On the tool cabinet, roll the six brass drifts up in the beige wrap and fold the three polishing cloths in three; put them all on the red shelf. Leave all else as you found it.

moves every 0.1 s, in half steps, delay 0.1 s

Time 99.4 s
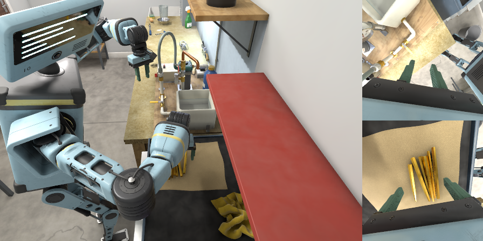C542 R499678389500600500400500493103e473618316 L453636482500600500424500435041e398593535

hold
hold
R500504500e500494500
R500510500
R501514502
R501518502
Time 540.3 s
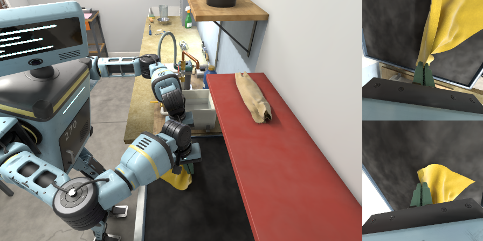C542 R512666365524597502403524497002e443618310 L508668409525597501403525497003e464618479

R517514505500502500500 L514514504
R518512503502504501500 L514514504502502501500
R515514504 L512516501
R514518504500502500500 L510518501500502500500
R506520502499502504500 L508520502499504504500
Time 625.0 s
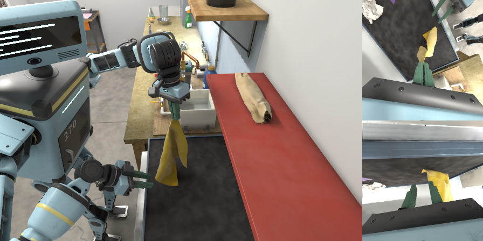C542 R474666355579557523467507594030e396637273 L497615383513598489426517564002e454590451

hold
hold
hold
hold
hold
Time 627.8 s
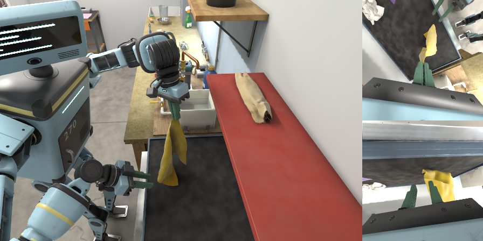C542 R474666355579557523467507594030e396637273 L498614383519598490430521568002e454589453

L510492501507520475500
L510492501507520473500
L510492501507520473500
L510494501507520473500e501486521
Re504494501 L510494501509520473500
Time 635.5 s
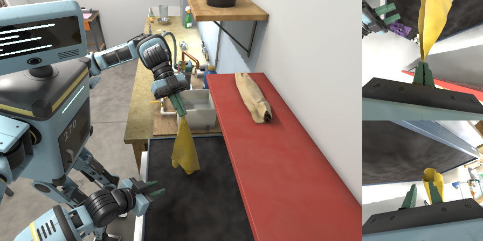C542 R484661346561553559431500572030e387628269 L503609380543557430585500553002e460601489

R502498507500506500500 L504494501497488497500
R503500513499508502500 L505498503497482495500
R502500517498512501500 L507496504495478495500
R504498518498514501500e517498505 L510496503495474495500
R505498520499516502500 L510498503496470493500
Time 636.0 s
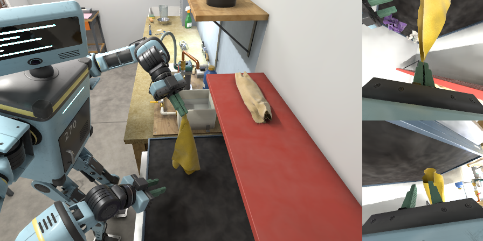C542 R484661349565554553436500577030e390628269 L505608380555554436576499565002e461600487

R505498520499516502500 L509496504496470493500
R503500519499516502500 L509498504494470492500
R504496518498516501500 L511496505494470492500
R505498520498516501500 L509496504494470492500
R505498520499516502500 L511494505493470494500
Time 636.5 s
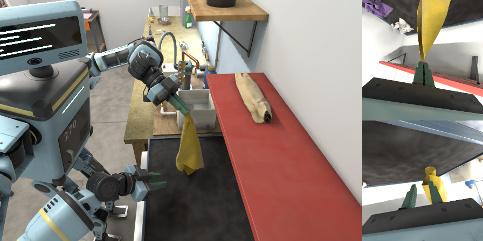C542 R485660354571556543448500586030e397631272 L508607381574546452555498583002e461598482

R505498522500516500500 L511496505493470494500
R506496524500514500500 L511496507496468493500
R508498525500514500500 L509496506498468491500
R508498525500512500500 L509496504500470492500
R505498526499512502500e539508523 L509498504500470492500
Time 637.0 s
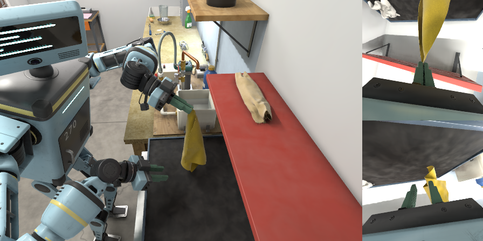C542 R487660360576556533461500592030e406635277 L510606383588539473529499596002e460596473

R507498527498510501500e541506525 L509498506500470492500
R507498527498510499500e540510527 L509498506500470492500
R507500527500512500500e540512527 L509498506500470492500
R507498527500512500500 L509496504502470492500
R507498527500512500500 L509496504502470492500
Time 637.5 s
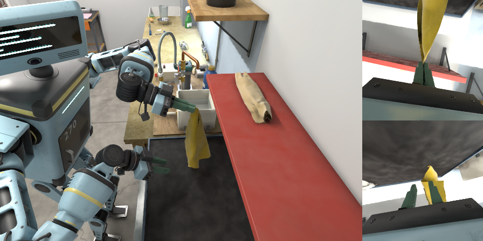C542 R489659368579557524471500596030e417638284 L513605385595532499501498600002e458594460

R507500527500510500500 L509498506500468492500
R507500527499510502500 L507498506500468492500
R507498527499512502500 L507496504500470492500
R508498525500512500500 L505496505500472492500
R505498522500508500500 L505496505500476492500
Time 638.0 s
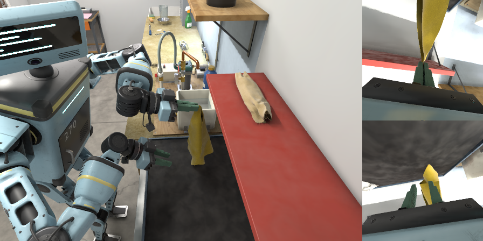C542 R491659375580558516481500598030e427641294 L515604386593525527472499596002e454594446

R504498518500506500500 L503496503502482494500e490512466
R505500514500506500500 L501498502501486496500
R502500509 L501500502501490498500
L502502501501496498500
R500500500 L500502500
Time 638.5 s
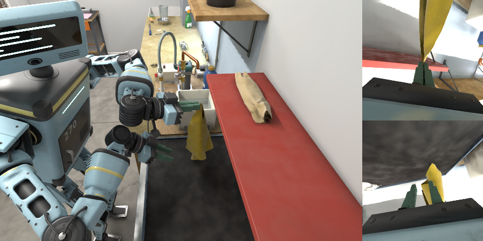C542 R492659379581558511486500599030e431641298 L516603387589521540459500591002e452596440

hold
hold
hold
hold
hold
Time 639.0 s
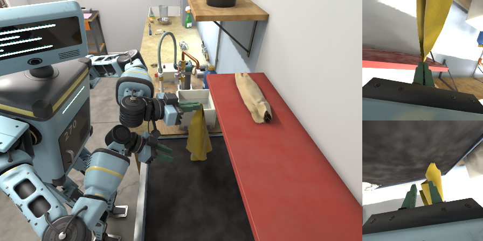C542 R492659379581558512486500599030e431642298 L516604387589520540459500591002e453596441

hold
hold
hold
hold
hold
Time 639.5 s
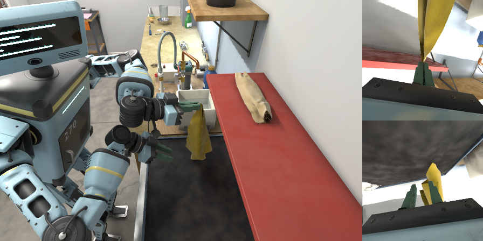C542 R492659379581558512486500599030e431642298 L516604387589520540459500591002e453596441

hold
hold
hold
hold
hold
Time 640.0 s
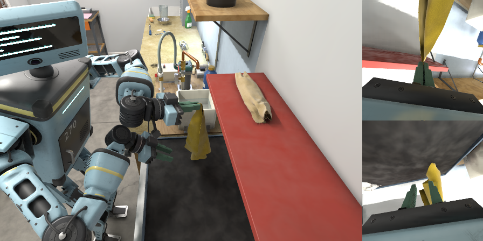C542 R492659379581558512486500599030e431642298 L516604387589520540459500591002e453596441

hold
hold
hold
hold
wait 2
R504500507500504500510
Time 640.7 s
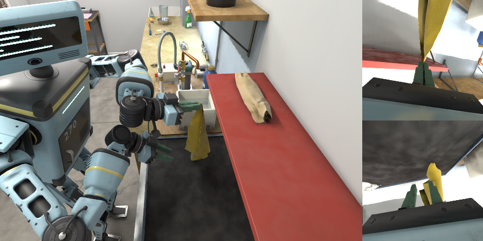C542 R492659379581558512486500599030e431642298 L516604387589520540459500591002e453596441

R511500513500508500500
R515502521498510499500
R519502524498512499500
R520502526500512500500
R520504526500514500500
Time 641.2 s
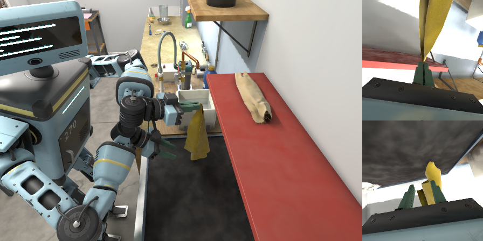C542 R496659384582558504495500600040e437643307 L516604387589520540459500591002e453596440

R523504523501514498500e524496542
R525502521501512498500e524482535 Le502508501
R530502512500508500500e519472524
R534504505e511480513
R531502502500502500500e506490508
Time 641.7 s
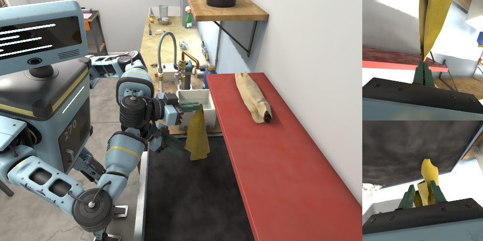C542 R504660389582557496505500600040e442639315 L516604387589520540459500591002e453597441

R527502501
R520502501
R514502502
R506500500
hold
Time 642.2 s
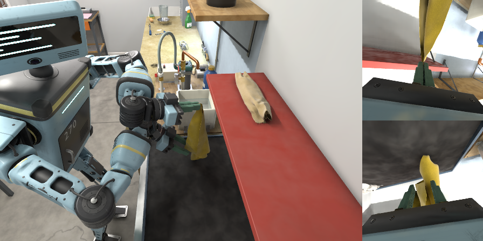C542 R509660389582557495505500600040e443639317 L516604387589520540459500591002e453597441

hold
hold
R500500500500500500460
hold
hold
hold
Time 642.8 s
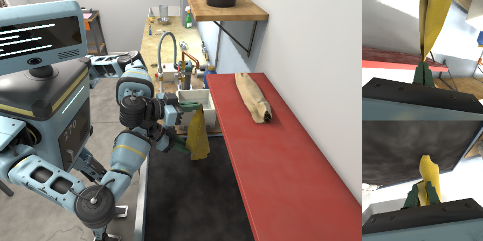C542 R509660389582557496505500600009e443639317 L516604387589520540459500591002e453597441

hold
hold
hold
hold
hold
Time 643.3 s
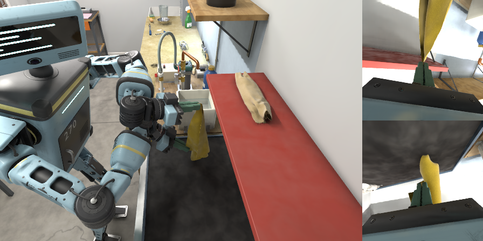C542 R509660389582557496505500600002e443639317 L516604387589520540459500591002e453597441

hold
R500498492496498501500 L499502502491498502500
R503494480491494502500 L498504506485498502500
R504492470486490505500 L499506510479500503500
R505490464484488506500 L499510512474500504500
R506488462484486506500 L499510512472498505500
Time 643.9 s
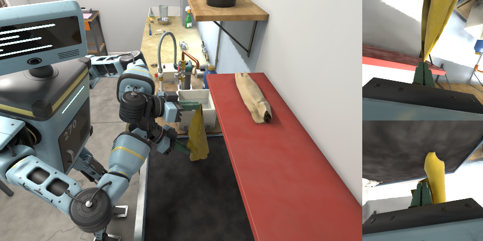C542 R510659383581559495499510600002e442635312 L515605389589528537459513590002e455599444

R504490460482484506500 L497510512472498505500
R505488458480486505500 L497510512470498502500
R504488460482486506500 L497510512470498502500
R506486460482486506500 L499510512470498504500
R506484462482484506500 L499510512470498504500
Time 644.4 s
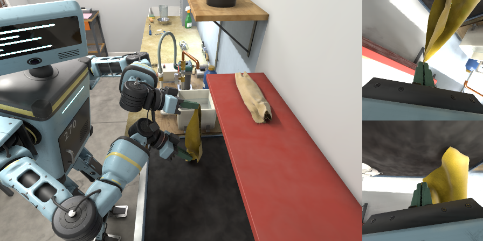C542 R511655372578562496484526595002e438629303 L515608392587541528456536583002e458602451

R505482464480482505500 L497510510472494505500
R505478466480482507500 L497512510473492507500
R504476470480482507500 L497512510473490507500
R504474470480480507500e488464482 L497510510474490505500
R505474472477480508500 L497510510474490505500
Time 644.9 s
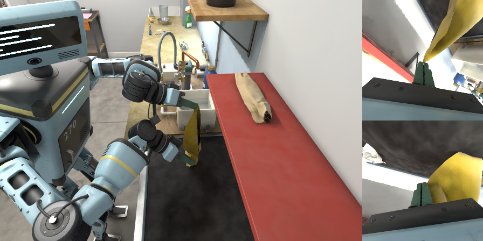C542 R512649363575566497466542584002e434622297 L514611394583552522449553568002e460607455

R506472470477480508500 L497512510473488507500
R503472472480480507500 L500512508475488508500
R504472470480480507500 L498510508475490508500
R506472470479480509500 L498512508473490507500e505504520
R505470474479480509500 L498512506474490505500e504494524
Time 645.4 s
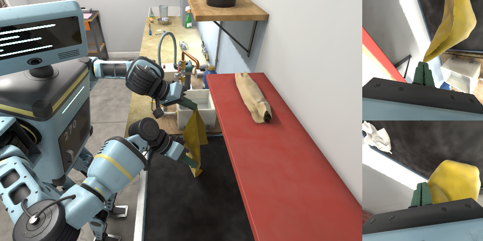C542 R514642355571571496448555566002e431614294 L513614397577562516439563547002e461611458

R504470476480480507500 L498510506474490505500e503492521
R504470476478480506500 L497510505475490508500e503492519
R504470478479480509500 L497512505477486510500e502490515
R502470484481478509500 L498514506479484511500e501490511
R504464486481478507500 L499510504480484511500e499486510
